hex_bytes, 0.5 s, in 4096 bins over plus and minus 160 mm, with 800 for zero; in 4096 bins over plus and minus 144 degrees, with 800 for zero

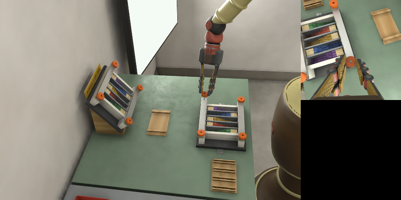R 165 914 1112, -17 92 -35, -90 0 43, 27. Base. Camera 1022, -6 65 76, 100 8 0

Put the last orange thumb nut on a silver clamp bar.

7FA81581C800800800DDA800800800
